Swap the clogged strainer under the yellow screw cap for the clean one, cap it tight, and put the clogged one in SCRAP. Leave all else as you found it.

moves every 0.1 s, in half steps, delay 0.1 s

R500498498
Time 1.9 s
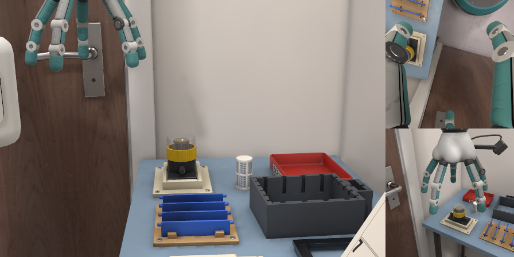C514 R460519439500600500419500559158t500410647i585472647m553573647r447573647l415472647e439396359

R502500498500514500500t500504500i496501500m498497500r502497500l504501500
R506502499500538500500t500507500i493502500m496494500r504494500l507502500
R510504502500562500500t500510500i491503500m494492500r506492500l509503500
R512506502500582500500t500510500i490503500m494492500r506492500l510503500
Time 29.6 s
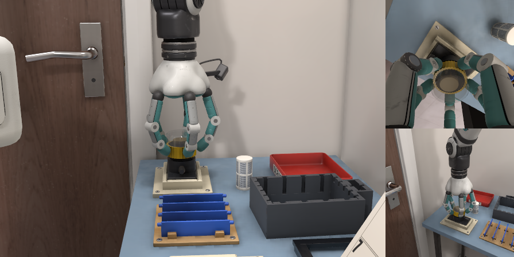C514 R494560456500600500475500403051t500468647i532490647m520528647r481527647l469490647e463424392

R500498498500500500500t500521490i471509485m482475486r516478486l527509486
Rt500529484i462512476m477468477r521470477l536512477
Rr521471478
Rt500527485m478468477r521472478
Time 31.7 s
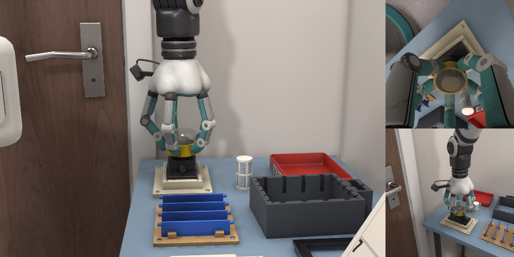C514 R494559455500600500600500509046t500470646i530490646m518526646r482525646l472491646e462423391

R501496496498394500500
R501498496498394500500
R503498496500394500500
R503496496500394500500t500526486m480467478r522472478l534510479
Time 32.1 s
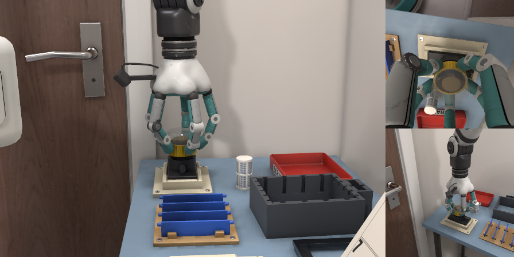C514 R494559455500600500563500578046t500470646i530490646m518526646r482525646l472491646e462423391

R501496496500394500500
R500498498498394500500
R500498498498394500500
R500498498500394500500
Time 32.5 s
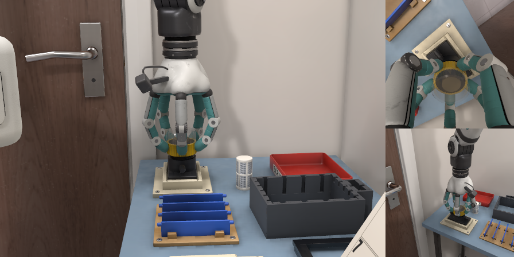C514 R494559455500600500488500599046t500470646i530490646m518526646r482525646l472491646e463423391

R500496498500394500500
R500496498500394500500
R500496498500394500500
R500496498500394500500
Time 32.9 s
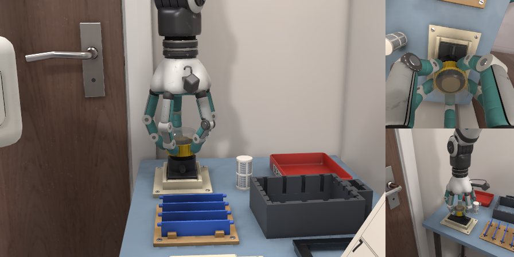C514 R494559455500600500421500561046t500470646i530490646m518526646r482525646l472491646e463423391

R500498498500394498500
R498498500500394500500
R498496500500396500500
R500490498502426500500
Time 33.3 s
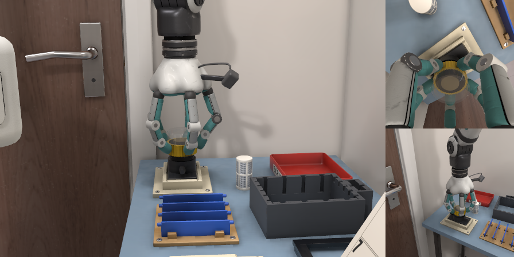C514 R494559455500600499401500485046t500470646i530490646m519526646r483525646l472491646e462423392

R501482496
R501484496500494500500
hold
R500496498
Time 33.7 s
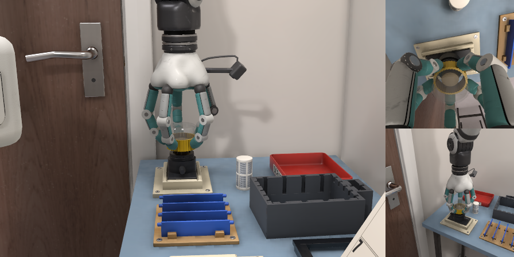C514 R494556455500600500411500454046t500470646i530490646m519526646r483525646l472491646e462422390

Ri464514476m480467477l533509479
hold
R500486498
R500472498
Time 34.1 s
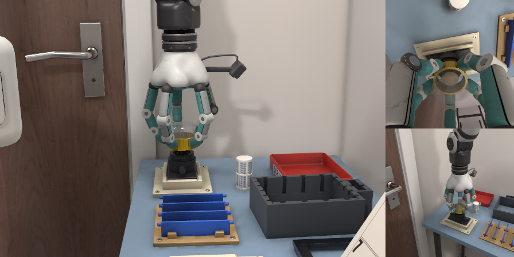C514 R494556455500600500411500454046t500470646i530490646m519526646r483525646l472491646e462422390

R513466505
R534472513
R560480525500498500500
R581490535
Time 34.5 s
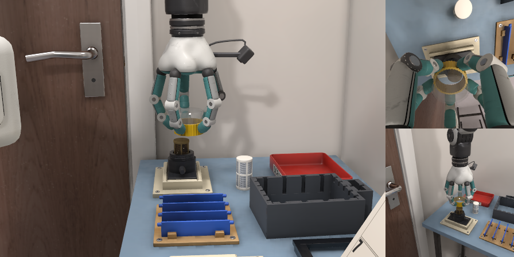C514 R499550458500600500411500454046t500470646i530490646m519526646r483525646l472491646e462420389

R586508538500498500500
R579528535500496500500
R558552524
R534574513t500524487i467513479m481470480r519474480l530508482
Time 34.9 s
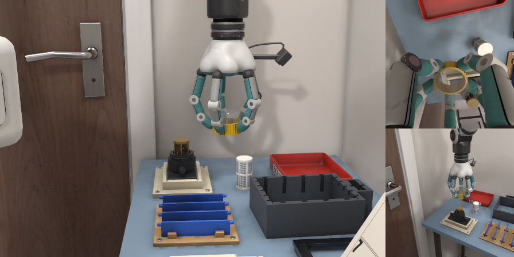C514 R517554466500600499413499452046t500470646i530490646m519526646r483525646l472491646e471432394

R516580503502498498500t500511495i484507493m491485493r509487493l515504494
R504570499t500499500i499500500m500499500r500500501l501500500
R500550498i501500500m501500500r500501500l499500500
R498530498m501500500
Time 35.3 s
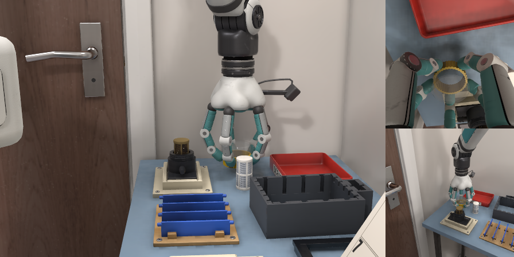C514 R520570468500600499413499451049t500468646i531489647m519527647r481526647l470490646e476444399

R500514498t500500499i500500499m500500499r500500499l500500499
Rt500499499i501500499m500501499r499501499l499500499
Rt500495500i504499500m502503500r497503500l495498500
Rt500494500i504499500m503504500r496504500l494498500
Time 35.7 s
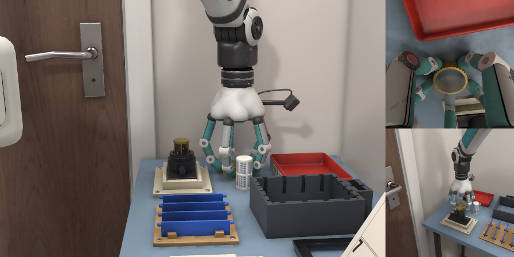C514 R520573468500600500413500451052t500467646i533489646m520528646r481527646l469490646e476447400

Rt500496500m502503500r497503500
R500484498t500499500m501501500
R500466498t500499500i500501500l499500500
R498440498t500503501i496501501m498497501r502497501l503501501
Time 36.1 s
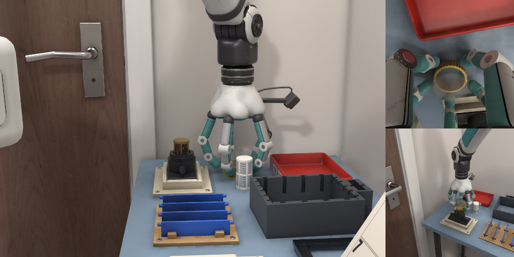C514 R520571468500600500413500451061t500462646i536488646m522531646r478531646l464488646e476447400

R495418495t500506501i496501500m496494500r504494501l507502501
R480414488t500509501i495501500m497496500r503495501l508503501
R462424478t500505500i494502500m497495500r503496500l505502500
R437448469t500504500i495502500m497496500r503497500l504501500
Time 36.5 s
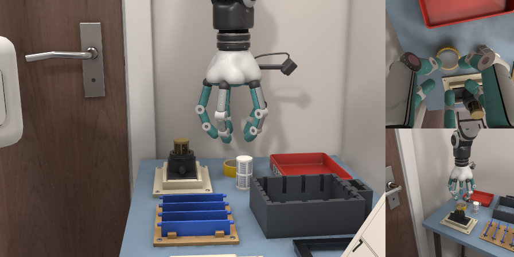C514 R517555466500600500413500451049t500469647i532489647m519527647r481526647l470490647e473436395

R419472459t500503498i496502498m497496498r504496498l505501498
R413494455t500501500i499501500m499499500r501499500l501500500
R423508459t500501500r500499500l501500500
R445524470t500503501i497501501m498498501r502497501l503501501
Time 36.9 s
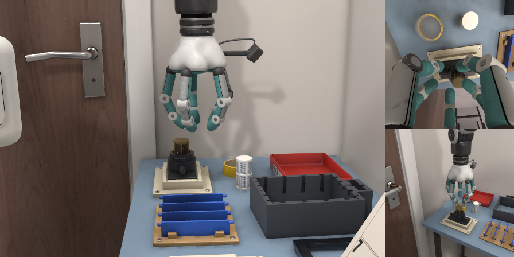C514 R500550458501600500413501451042t500471646i528491646m517523646r483523646l473491646e464422390

R473536484t500505500i495501500m497496500r503496500l504502500
R491534492t500505500i495501500r503496500l505502500
R499526496t500505500i495501500m497495500r504495500l505502500
R501514496t500505500i495502500m497496500r503496500l505501500
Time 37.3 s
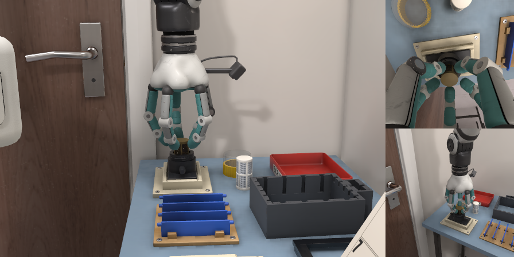C514 R494557455500600500413500451033t500476647i524492647m515520647r486520647l477493647e462422390

R500504498t500505500i495502500m497496500r503495500l505502500
Rt500505500i495502500m497496500r504495500l506502500
Rt500500499i495502500m498498500r501499500l503501500
Rt500503498i496501498m498497498r503496497l504501498
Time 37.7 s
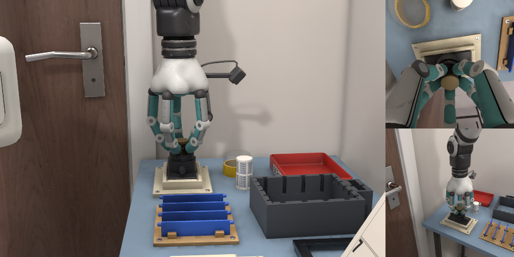C514 R494559455500600500413500451025t500480648i520494648m513517648r488517648l481494648e462423391

R501488496t500507496i491503495m494492495r506491494l509503494
R500472498t500511495i486504491m491488492r509486491l515505491
R500456498t500512494i484505491m490487491r510486491l516505491
R503448496i485505491
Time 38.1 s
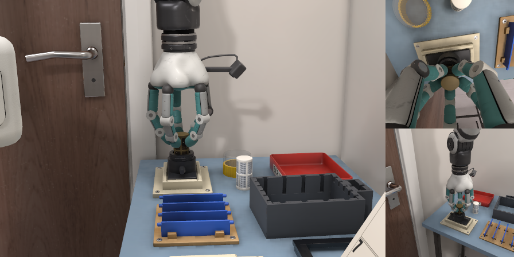C514 R494555455500600500413500451023t500481646i518494647m512516647r489516647l482494647e462421390

R523454497t500510495i486505492m492488492r509487492l514505492
R547466500t500507497i490503495m494491495r507490494l511504495
R573480501
R594490501
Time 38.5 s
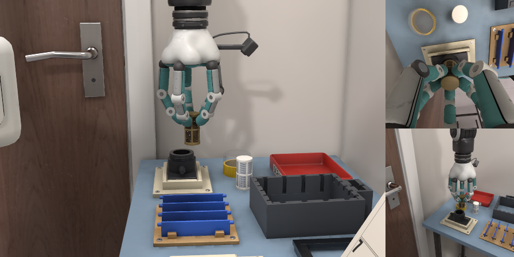C514 R501546455500600500413500451023t500481646i518494647m512516646r488516647l482494647e462418387

R602496501t500508496l511504494
R604496501
R604496499
R604498499
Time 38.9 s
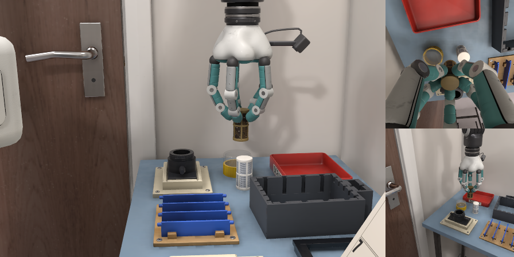C514 R523546456500600500413500451023t500481646i519494647m512516646r489516647l482494647e472425387

R602504501
R600514502
R582534501i489504494m493490494l512504494
R558554498m493491494l511504494
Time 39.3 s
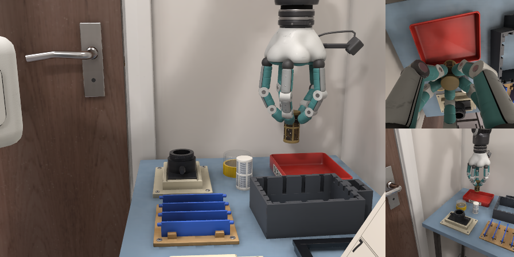C514 R545548457500600500413499451023t500481646i519494647m512516646r489516647l482494647e483437389

R529562498t500504499i495502498m497496498r503495498l505502498
R511560498t500499500i500499500m501500500r500501500l499500500
R500546500i501500500
R498530500i501500500m500501500r500501500
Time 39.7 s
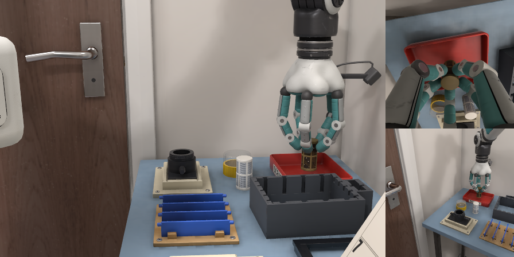C514 R551562457500600500413500451026t500480647i520493647m513517647r488517647l481494647e489450391

R498514498t500499499m500501499r499500499l499500499
Rt500498500i502499500m501502500r499501500l498499500
Rt500494500i505498500m503505500r496505500l493498500
Rt500492500i507498499m505506500r495507500l492497500
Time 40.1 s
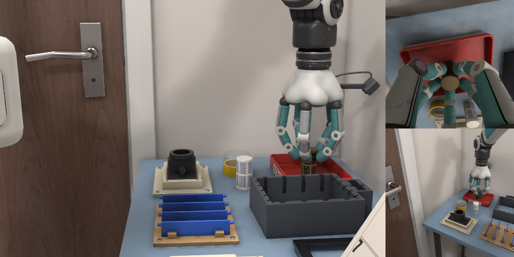C514 R551565457500600500413500451029t500478646i521493647m513519647r487518647l479493647e490453392

Rt500494500m503504500r496505500
Rl497499500
hold
R498488498
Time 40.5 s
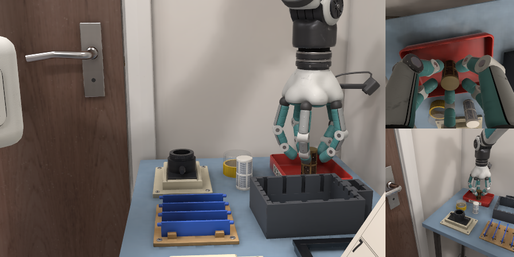C514 R551565457500600500413500451042t500471647i527491646m517523647r483523647l473491647e490453392

R498474498
R496460497
R491452496
R469454490
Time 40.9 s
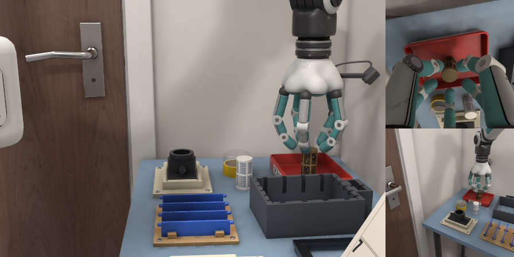C514 R551559457500600500413500451042t500471647i527491646m517523647r483524647l473491647e489449391

R446464483
R427478477
R415490474
R414498474
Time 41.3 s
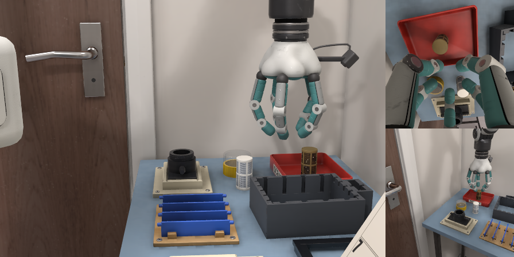C514 R538552453500600500413500451042t500471647i528491646m517523647r483523647l473491647e483436388

R421502475
R439506479
R460510486
R481510492
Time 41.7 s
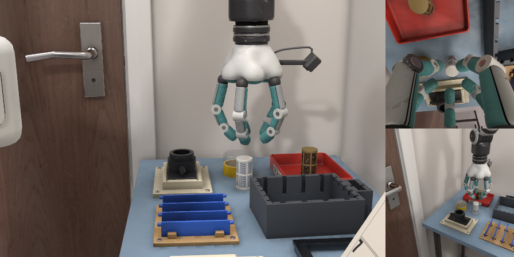C514 R523553449501600500413501451042t500471647i528491646m517523647r483524647l473491647e475426386

R495504497
hold
hold
R498512498
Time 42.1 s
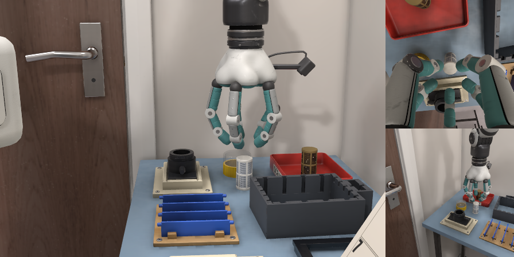C514 R521555448500600500413500451042t500471647i528491646m517523647r483524647l473491647e474425386

R498528498t500502500i499500501m499499500r502498500l502501500
R498540498t500505500i496501501m497496500r504495500l505502500
R498542498t500505500i496501500
R498532498t500505500i494502500m497496500r504495500l505502500
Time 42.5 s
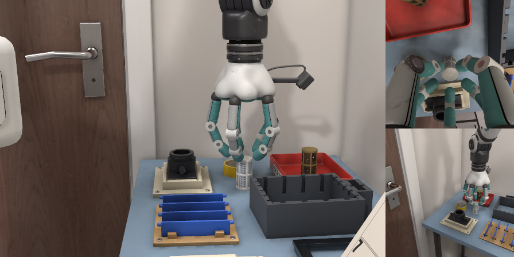C514 R521562448500600500413500451036t500474647i526492647m515521647r485521647l475492647e476429388

R499520496t500505500i494502500m497496500r504495500l506502500
R500508498t500505500i495502500m497496500r504495499
R500502498t500505500i494502500m497496500r504494499l506502500
Rt500500499i499501499m499499499r501498499l506502499
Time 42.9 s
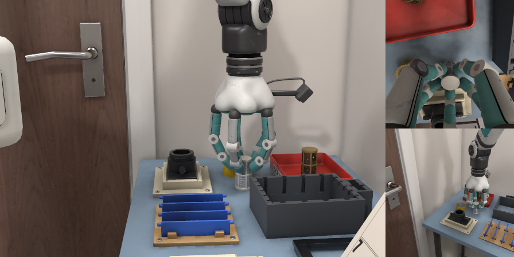C514 R521566448500600500413500451026t500479647i521493647m513517647r488516648l481494647e477432390

Rt500503499i495501498m497497498r503496498l504501498
R498498498t500507496i490503494m494492494r506491494l509503494
R498484498t500511494i484505491m491487492r509487491l514504491
R498466498t500512494i483506490m490486491r510486490l515505491
R496444499i484505491m491487492r510486491
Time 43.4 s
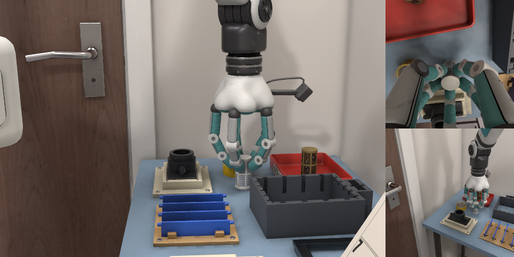C514 R521565448500600500413500451023t500481646i519494647m512516646r489515647l482494646e476431389

R490428500t500511495
R470428506
R449442510
R431462518
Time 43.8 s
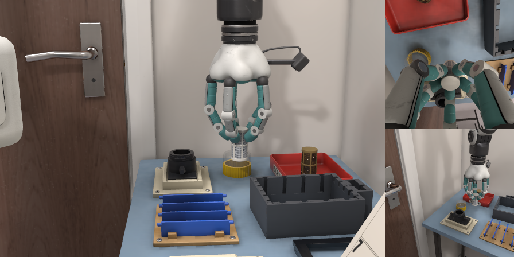C514 R517551449500600500413500451023t500481646i519494646m512516646r489515647l482495646e472423385

R418482522
R418496520
R429506516
R453510509
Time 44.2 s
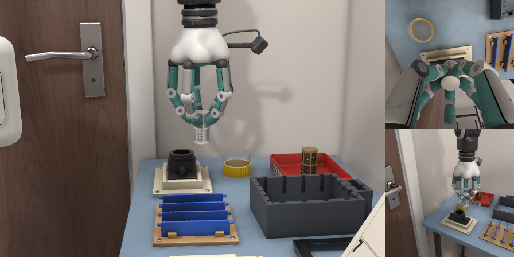C514 R501546454500600500413500451023t500481646i519494646m512516646r489515647l482495646e463417386

R477512503
R492510500
hold
hold
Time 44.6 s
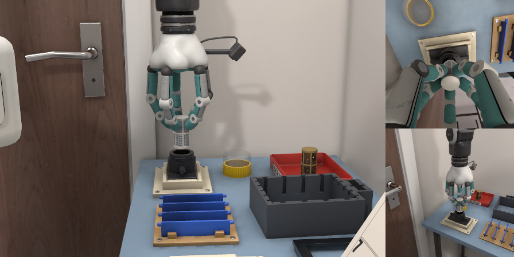C514 R494549455500600500413500451023t500481646i519494646m512516646r489515647l482495646e460418387

hold
R501500496
R502506498
R502512498
R500518498
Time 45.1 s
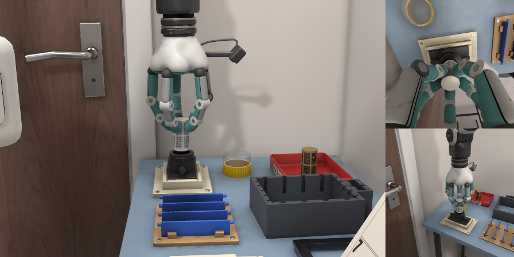C514 R494550456500600500413500451023t500481646i519494646m512516646r489515647l482495646e461418388

R501524496
R501526496
R500516498
hold
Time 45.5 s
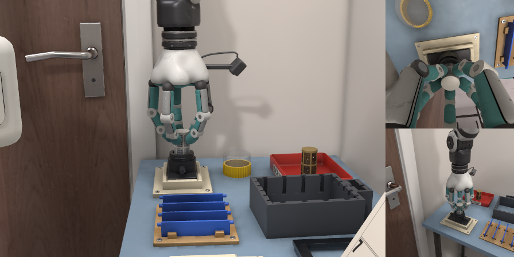C514 R494556455500600500413500451023t500481646i519494646m512516646r489515647l482495646e462421390

hold
hold
R501506496t500506497i492503496m495494497r505493496l508502496
R501514496t500499500i499500500m500499500r500499500l501500500
R500514498i501500500m500501500r500501500l499500500
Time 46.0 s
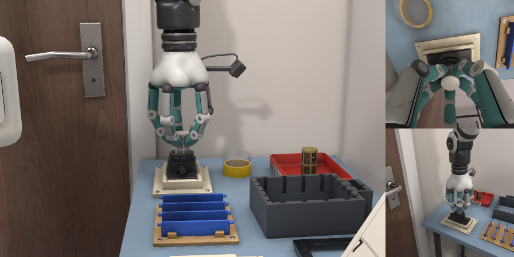C514 R494557455500600500413500451023t500481646i519494647m512516646r489515647l482495646e462422391

R500508498
Rt500500499i501500499m500501499r500501499l499500499
Rt500499499m501501499r499501499
Rt500495500i504498500m503504500r497504500l495498500
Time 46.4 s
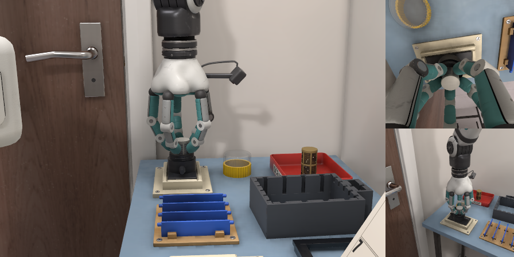C514 R494559455500600500413500451027t500479647i521493647m513518647r488517647l481494647e462423392

R500496498t500491500i507497500m505507500r494508500l492497500
R500484498t500489500i510497500m506509500r493509500l489496500
R500470498t500489500i511497500m507510500r493509500l488496500
R506464499t500489500i512497500m507510500r493509500l488496500
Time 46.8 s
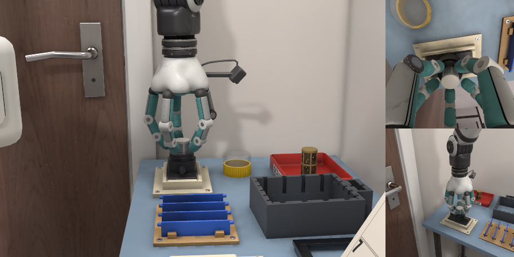C514 R494558456500600500413500451042t500471646i527491646m517523646r484523647l474492646e462422391

R516466503t500492500i509497500r494507500l491497500
R538476514r496505500
R558486524
R573494532
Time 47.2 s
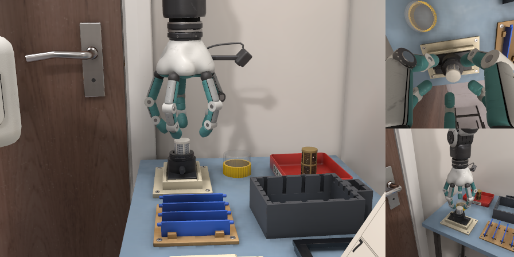C514 R498551457500600500413500451064t500460646i538488646m524533646r477532647l462488646e463421389

R581500535
R573514532
R560526525
R538530514
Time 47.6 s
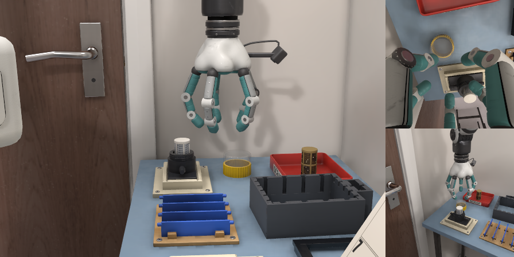C514 R514552465500600500413500451066t500459646i539487646m524533646r476533647l462488646e471431394

R520526504
R506514499
R500504498
hold
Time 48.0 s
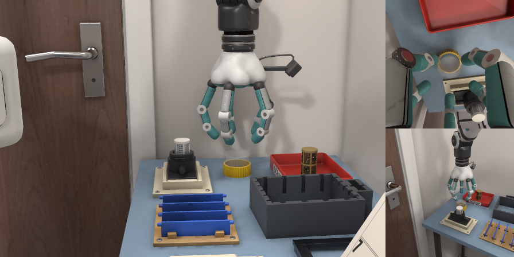C514 R520558467500600500413500451066t500459646i539487646m524533646r476533647l461488646e474438396

hold
hold
R500510498
R500524498
R498538498
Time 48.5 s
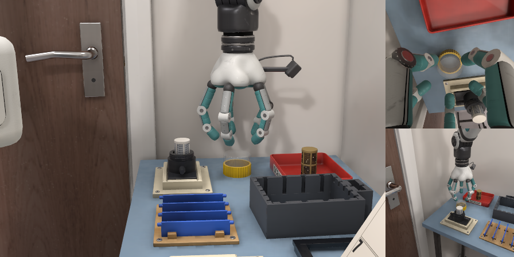C514 R520559467500600500413500451066t500459646i539487646m524533646r476533647l461488646e474438396

R498546498t500501500i499501500m500499500r501498500l501500500
R500544498t500504500i496502500m498497500r503496500l504501500
R500536498
R500526498t500504500i495501500m498497500r503496500l504501500
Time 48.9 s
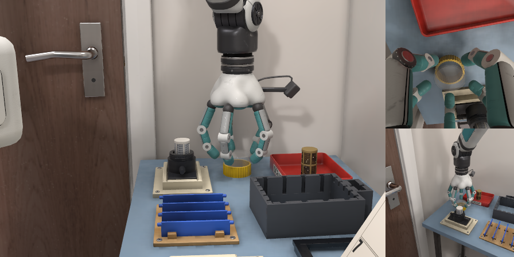C514 R520568468500600500413500451064t500461646i538488646m524532646r477532647l462488646e476444399

R500516498t500504500i495501500m498497500r503496500l504501500
R500508498t500504500i495501500m498497500r503496500l504501500
Rt500504500i496501500m498497500r503496500l504501500
Rt500504500i495502500m498497500r503496500l504501500
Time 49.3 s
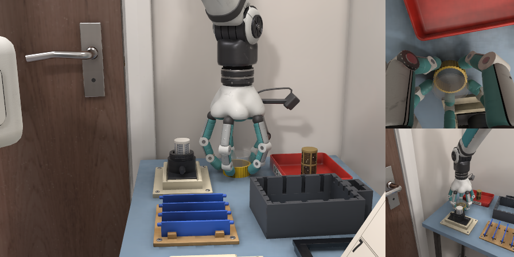C514 R520573468500600500413500451053t500466646i533489647m521529646r480527647l467489646e476447400

Rt500501501i501500500m498497501r501500500l504501501
Ri499501499m500501500r502498499l500501500
Rt500510496i485505494m492489495r510486493l513505494
R501490496t500521490i470510485m483477486r518475484l526509485
R500474498t500527484i462512476m478470477r523468475l535511477
R500448498t500526485i464512477m479470478r523469476l534511478
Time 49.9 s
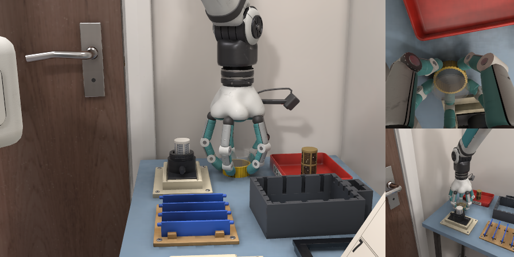C514 R520572468500600500413500451047t500469646i530490646m519526646r482525647l471491646e476447400

R498426498t500525486l533511479
R489416492500496500500
R474418486500488500500
R453434478500480500500
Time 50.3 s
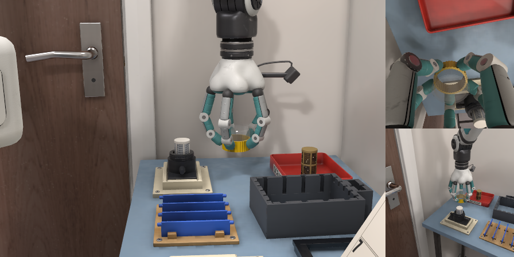C514 R519558467500600500414500450046t500470646i530490646m518526646r482525646l472491645e474437396

R433458468500474502500
R418482461500470502500
R415498458500468500500
R430512465498470500500
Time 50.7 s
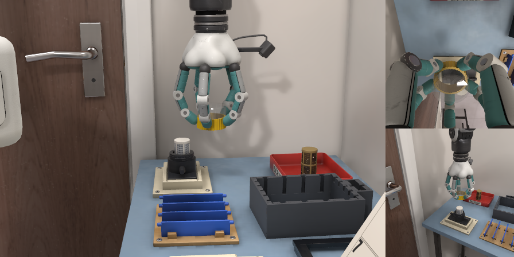C514 R505549461500600500424500435046t500470646i530490646m518526646r482525646l472491645e466424390

R454526476498476502500
R476532487500484502500
R491532492
R499522496
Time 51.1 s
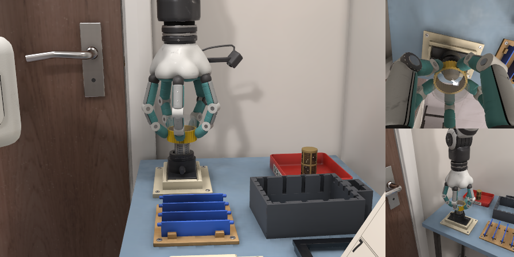C514 R494554456500600500438500422046t500470646i530490646m518526646r482525646l472491645e461421390

hold
R500498498
hold
hold
R500508498i465513478m481470479l533510480
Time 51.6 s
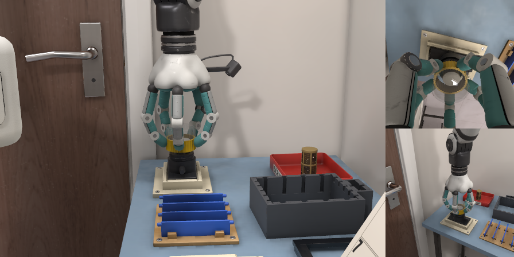C514 R494557456500600500438500422046t500470646i530490646m518526646r482525646l472491645e462422391

R500516498500508500500
R500514498500544500500
R501504496500584500500
R501504496500602500500
